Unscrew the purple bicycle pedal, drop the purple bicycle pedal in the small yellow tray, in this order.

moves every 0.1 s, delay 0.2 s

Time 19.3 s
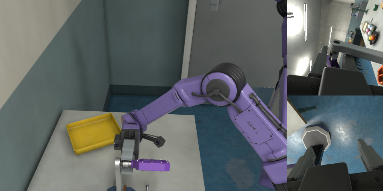C537 R577597537500600500539500592094e645586515 L491638361496465407498594465034e550601395

L501499500493500500466
L500500499502500500500
L500501499510500500500
L501501498519499499500
L501502498528499499500
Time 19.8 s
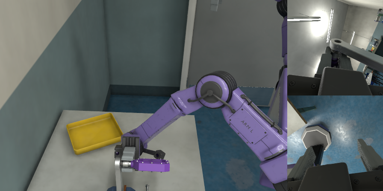C537 R577597537500600500539500592094e645586515 L491638361496449414497586449018e549604397

L501503498540499498500
L501504498548499498500e508454447
L501504498554499498500e509456435
L501505499556499498500e509462426
L501505500556499498500e507471416
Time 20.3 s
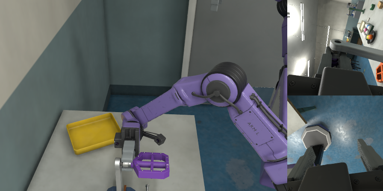C537 R577597538500600500539500592094e645586515 L491639361495496400500600496018e551588379

L501505500556499498500e505483409
L501504501556499498500e503496403
L501504501557499498500e504509401
L501504502557499498500e506521403
L501503502557499498500e508533408
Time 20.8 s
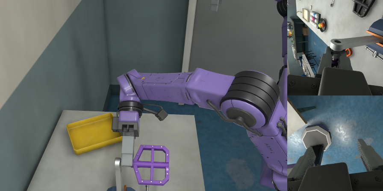C537 R577597537500600500539500592094e645586516 L491640362497569428504572569018e552581342

L501503503556499498500e507548412
L502502504556500497500e502568416
L502502504556500497500e500587423
L502501504556500497500e502596435
L502500504556499497500e510593449
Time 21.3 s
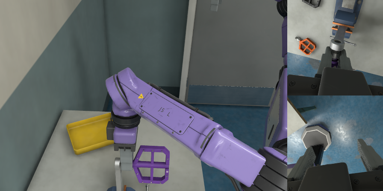C537 R577597537500600500539500592094e645586515 L491641363500600493505507600018e554595312

L502500503556499497500
L502499503556499497500
L502498503556499497500
L502498502555499497500
L502497502555499497500
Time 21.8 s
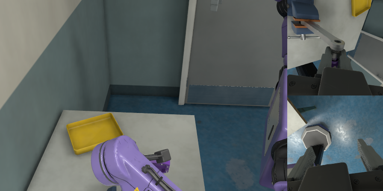C537 R577597537500600500539500592094e645586515 L491640364504567574504426567018e560636289

L502497502554499497500
L502497501554499497500
L503497501551500497500
L503497500546500497500e503514502
L503498500538499498500e496500502
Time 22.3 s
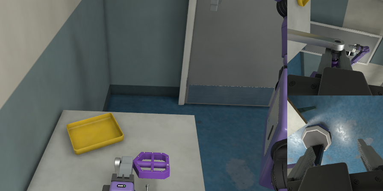C537 R576597537500600500539500592094e645586515 L491639365505493600500400493018e569653287

L503498500530499498500e492488501
L503499500518499499500
hold
hold
hold
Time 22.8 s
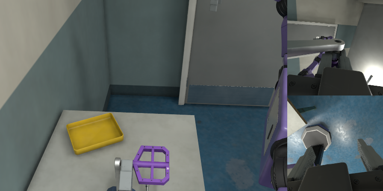C537 R576597537500600500539500592094e645586516 L491638364504449586497414449018e567652287

hold
L502500501493500501516
L501501501484501501500
L500500501471501502500
L499502501460500502500
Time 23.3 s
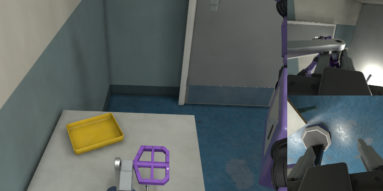C537 R577597537500600500539500592094e645586515 L491638365504453588498412453034e567651287

L498504501449499502500
L498505499441499503500
L498504498435499503500
L498504497433499503500
L498504497433498503500
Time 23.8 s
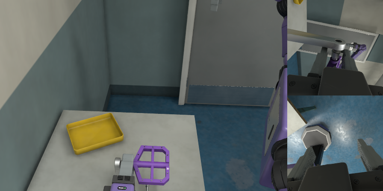C537 R577597537500600500539500592094e645586515 L492639365506513599501401513034e568648286

L498503496433499504500
L498502495433499504500
L499501495432500504500
L499501495432500504500
L499500495432500503500
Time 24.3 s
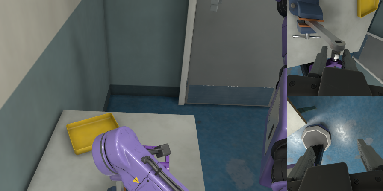C537 R577597537500600500539500592094e645586515 L491641364503593538504462592034e552621297

L500499494432500503500
L500497494432500503500
L500496495432501503500
L500496495432501503500e506450614
L501496496433500503500e513466628
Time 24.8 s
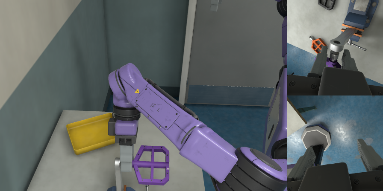C537 R577597537500600500539500592094e645586515 L491641362498583445504555583034e546592328

L500494495433500503500e517488634
L501493496433500503500e514515628
L501492498434500503500e508537611
L501493499441500503500
L501494501450500503500e500549564
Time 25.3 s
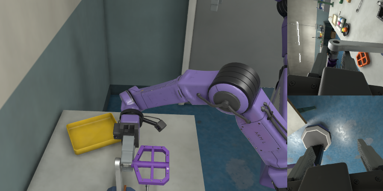C537 R577597538500600500539500592094e645586515 L491639361495502400501600502034e550589379

L502496501461500502500e498541541
L502497501471500501500e496531525
L501498500483500500500
L500499500493500500466
L500500500502500500500
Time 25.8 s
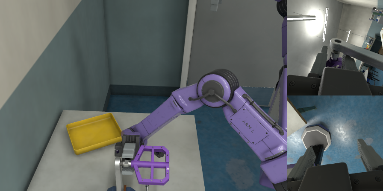C537 R577597537500600500539500592094e645586516 L491638361496449414498586449034e549604397

L501501499509500500500
L501501499519500499500
L501502498529499499500
L501503498540499498500e505459458
L501503498548499498500
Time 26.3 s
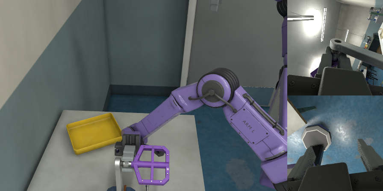C537 R577597537500600500539500592094e645586516 L491638361495463407498593463018e549599392

L501504499553499498500
L501504500555499498500
L501504500556499498500
L501504501556500498500e506483410
L501504501557500498500e504497403
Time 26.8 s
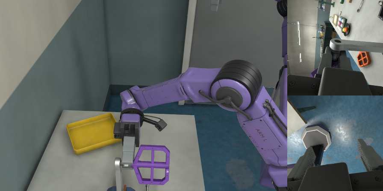C537 R577597537500600500539500592094e645586515 L491639361496536407502593536018e552582365

L501503502557500498500e504510402
L501503502557499498500
L501502503556499498500e507533409
L501502503556499498500e505548412
L501501504556500497500e501569415
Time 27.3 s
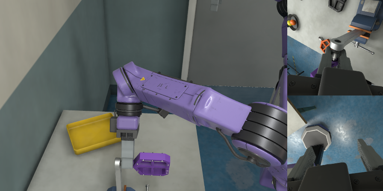C537 R577597537500600500539500592094e645586515 L491641362498593462505538592018e554586326

L501501505556500497500e499587424
L501500505556499497500e502596436
L501500504556499497500e510591450
L501499503556499497500
L501498503556499497500
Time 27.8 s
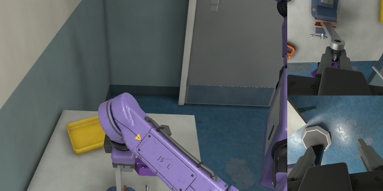C537 R577597537500600500539500592094e645586515 L491640364503591541505459591018e554618296

L501498503555499497500
L501497502555499497500
L501497502555499497500
L502497502555499497500
L502496501554499497500
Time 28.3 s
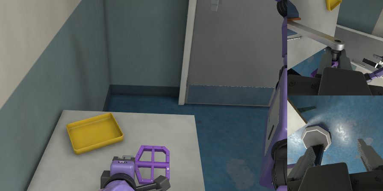C537 R577597537500600500539500592094e645586515 L491639365506533594502405533018e565644287

L502496501551499497500
L502497500546499497500e504517502
L502497500538499497500e497503502
L502498500530499498500e492490501
L502498500518499499500
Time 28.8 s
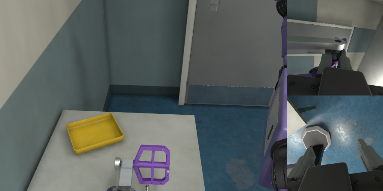C537 R576597537500600500539500592094e645586515 L491638365505461592498408461018e568655287

L502499500509499499500
hold
hold
hold
L501500501493500501516
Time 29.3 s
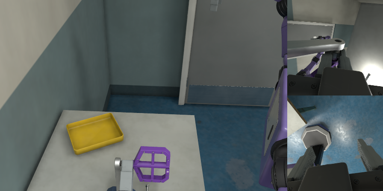C537 R576597537500600500539500592094e645586515 L491638364504447585497415447018e566653287

L500500501484500501500
L500501502471500501500
L499502501460500501500
L498504501448500502500
L498504499440500503500
L498505499435499503500
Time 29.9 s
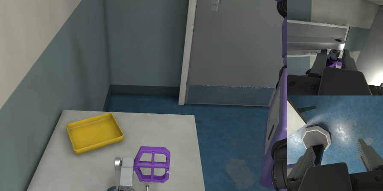C537 R577597537500600500539500592094e645586515 L492638365505478598498402479034e569650286

L498504497434499503500
L497504497433498504500
L498503496433499504500
L498502495432499504500
L499501495432500504500
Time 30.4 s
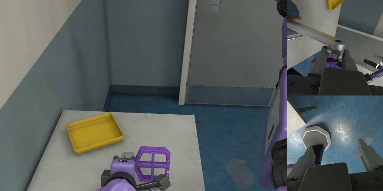C537 R577597537500600500539500592094e645586515 L491640365505565576503424565034e558632291

L499500495432500503500
L500500495432500503500
L500499494433500503500
L500498494433500504500
L500497495433500503500e499438599
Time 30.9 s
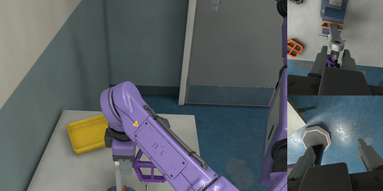C537 R577597537500600500539500592094e645586515 L491641363501600500505500600034e548609307

L500496495432500503500e506449615
L501495495432500503500e513465628
L501494495433500503500
L501493496433500503500
L500493498435500503500e503536604
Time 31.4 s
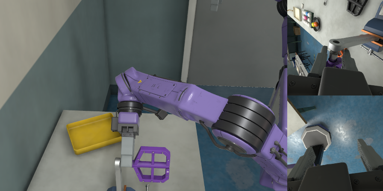C537 R577597537500600500539500592094e645586515 L491641362496556418503583556034e547585348

L501494499441500502500e501546586
L501495501449500502500e501548567
L502496501461500502500e501541548
L502497501471500502500e500532531
L502498501483500501500
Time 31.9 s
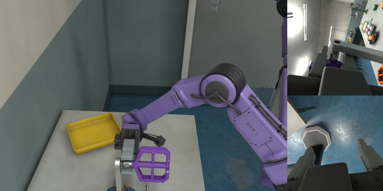C537 R577597537500600500539500592094e645586515 L491638361495465406499594465034e549600393

L501499500493500500466
L500500499502500499500
L500501499510500499500
L500501499521500499500
L501502498531499499500
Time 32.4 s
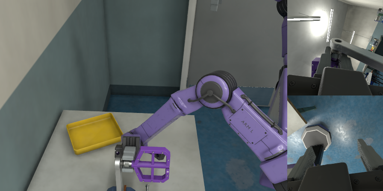C537 R577597537500600500539500592094e645586515 L491638361496450414498586450018e549603396

L501503498542499498500e507457457
L501503498551499498500
L501504499557500497500
L501504500559500498500
L501504500560500498500e507475408
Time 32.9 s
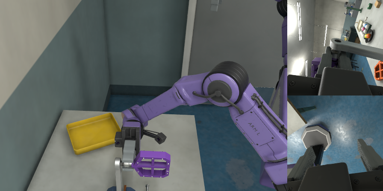C537 R577597538500600500539500592094e645586515 L491639361495501400500600501018e551587377

L501504501560499498500e504490399
L501503502560499497500e503505395
L501503502560499497500
L501502503560499497500e506533401
L501502503560499498500
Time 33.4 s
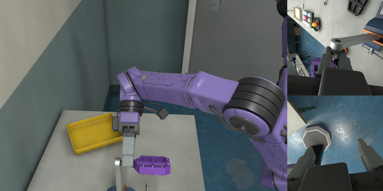C537 R577597537500600500539500592094e645586515 L491640362497577436504564577018e553582336

L501501504560499498500e504569410
L501501505560499497500e501589419
L501500504560499497500e503600432
L500499504560500497500e511597447
L500498503560499497500
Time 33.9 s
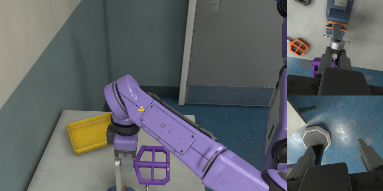C537 R577597537500600500539500592094e645586515 L491641363501599517505483598018e554611300

L501497503559499497500
L501497502557499497500
L501497502552500498500
L500497501544500498500
L500497500534499499500
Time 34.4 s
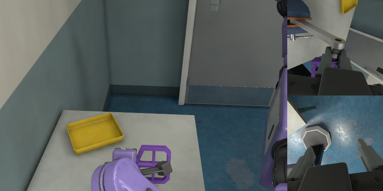C537 R577597537500600500539500592094e645586515 L492640365504553585502415553018e563642287

L500498500522499499500
hold
L500499500
hold
hold
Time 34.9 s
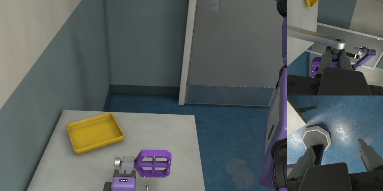C537 R577597537500600500539500592094e645586515 L492639365504517598501401517018e567650286

hold
L503499500
L505499500
L507500500
L508500499
L508500499
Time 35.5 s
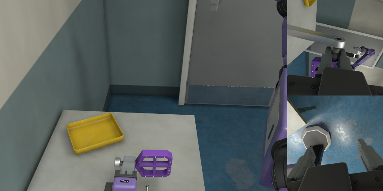C537 R577597537500600500539500592094e645586515 L493639365504517598501401517018e568651286

L507499500
hold
L502499500
hold
hold
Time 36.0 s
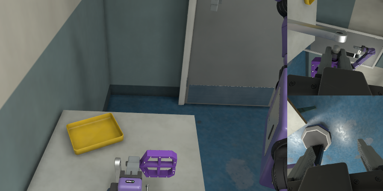C537 R577597537500600500539500592094e645586515 L495639365504517598501401517018e570653286

L507497500499499499500
L513493501496496498500
L513484507491491496500
L507476515486486494500
L492471530481481491500
L477471543477477490500
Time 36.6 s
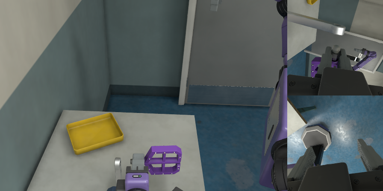C537 R577597537500600500539500592094e645586515 L498636366499523597497403523018e572655286

L464477555476476490500
L457486560478476491500
L453496563480478492500
L452505562482480493500
L451513562483482493500
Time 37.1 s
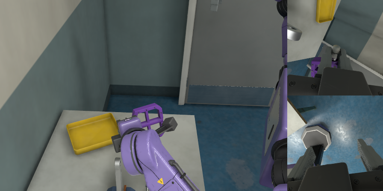C537 R577597537500600500539500592094e645586516 L485627388475557578470419550018e556628292

L452521560484483494500e460446567
L453527559485484495500e462458573
L454532557487485495500
L456538555488487495500
L458544552489488496500
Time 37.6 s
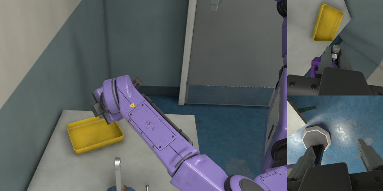C537 R577597537500600500539500592094e645586515 L465636413465576555449435557018e539606320

L461550549490489497500
L463555546491490497500e479520578
L467561541492492498500e482532572
L471564535494494498500e486540564
L478563527496496499500e491540549
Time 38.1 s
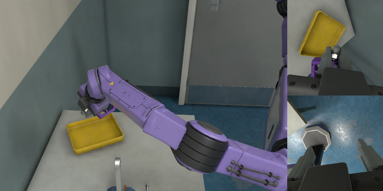C537 R577597537500600500539500592094e645586516 L449657433463585537437448557018e529609354

L485558519
L491548510
L495536505
L497522501
hold
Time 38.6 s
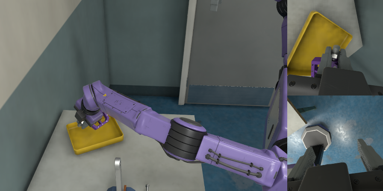C537 R577597537500600500539500592094e645586516 L443680442463587533434451557018e526623369

hold
hold
hold
L507507496
L513514494
L516519493
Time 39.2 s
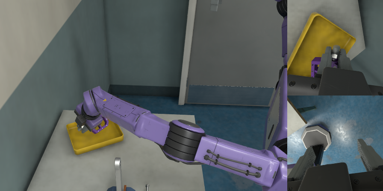C537 R577597537500600500539500592094e645586516 L443683442463587533434450557018e526624369

L513520494
L505518500501500500500
L497515504
L493513507
L492512507
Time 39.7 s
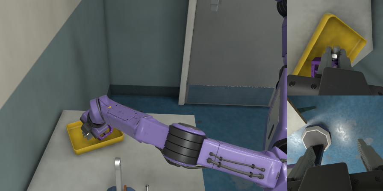C537 R577597537500600500539500592094e645586516 L447690440463587533434450557018e525622364

hold
L497506502
hold
hold
hold
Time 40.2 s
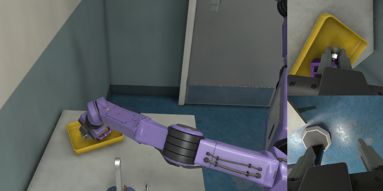C537 R577597537500600500539500592094e645586516 L444693442463587534434450556018e525627368

hold
L500500500500500500500
hold
hold
hold
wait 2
